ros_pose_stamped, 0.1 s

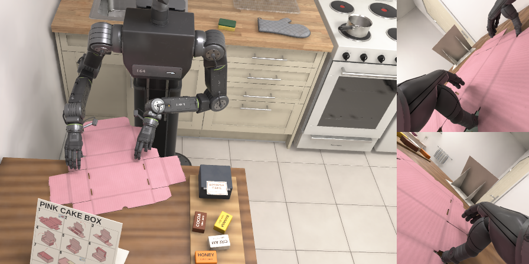R 372 -290 845, 37 4 -93, 92 10 38, 77, tips 19 -9 102, 18 80 105, 3 80 105, -10 81 102, -24 82 89. L 299 -53 833, 37 -9 -93, -90 22 -38, 71, tips 17 4 104, 20 -80 106, 5 -80 105, -8 -34 56, -18 -32 50. Base. Camera 1424 28 2148, -69 9 -72, 2 99 10
right_pose: {position: {x: 0.3716, y: -0.2902, z: 0.8450}, orientation: {x: 0.657, y: 0.729, z: 0.142, w: 0.128}}
right_gripper: {position: 0.0767}
right_thumb: {thumb_x: 0.0186, thumb_y: -0.0091, thumb_z: 0.1018}
right_index: {index_x: 0.0176, index_y: 0.0803, index_z: 0.1052}
right_middle: {middle_x: 0.0034, middle_y: 0.0802, middle_z: 0.1052}
right_ring: {ring_x: -0.0104, ring_y: 0.0813, ring_z: 0.1022}
right_little: {little_x: -0.0236, little_y: 0.0819, little_z: 0.0889}
left_pose: {position: {x: 0.2992, y: -0.0527, z: 0.8331}, orientation: {x: -0.604, y: 0.773, z: -0.150, w: 0.119}}
left_gripper: {position: 0.0714}
left_thumb: {thumb_x: 0.0168, thumb_y: 0.0036, thumb_z: 0.1037}
left_index: {index_x: 0.0198, index_y: -0.0804, index_z: 0.1056}
left_middle: {middle_x: 0.0054, middle_y: -0.0804, middle_z: 0.1052}
left_ring: {ring_x: -0.0080, ring_y: -0.0337, ring_z: 0.0556}
left_little: {little_x: -0.0181, little_y: -0.0324, little_z: 0.0502}
base: {forward: 0.0000, left: 0.0000, turn_left: 0.000}

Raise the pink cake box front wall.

right_pose: {position: {x: 0.3696, y: -0.2927, z: 0.8447}, orientation: {x: 0.657, y: 0.729, z: 0.142, w: 0.128}}
right_gripper: {position: 0.0732}
right_thumb: {thumb_x: 0.0126, thumb_y: -0.0041, thumb_z: 0.1038}
right_index: {index_x: 0.0176, index_y: 0.0810, index_z: 0.1051}
right_middle: {middle_x: 0.0034, middle_y: 0.0804, middle_z: 0.1052}
right_ring: {ring_x: -0.0105, ring_y: 0.0815, ring_z: 0.1022}
right_little: {little_x: -0.0236, little_y: 0.0817, little_z: 0.0890}
left_pose: {position: {x: 0.2806, y: -0.0609, z: 0.8329}, orientation: {x: -0.605, y: 0.773, z: -0.150, w: 0.118}}
left_gripper: {position: 0.0693}
left_thumb: {thumb_x: 0.0158, thumb_y: 0.0006, thumb_z: 0.1037}
left_index: {index_x: 0.0198, index_y: -0.0806, index_z: 0.1055}
left_middle: {middle_x: 0.0054, middle_y: -0.0806, middle_z: 0.1052}
left_ring: {ring_x: -0.0080, ring_y: -0.0338, ring_z: 0.0557}
left_little: {little_x: -0.0180, little_y: -0.0324, little_z: 0.0503}
base: {forward: 0.0002, left: -0.0001, turn_left: 0.000}
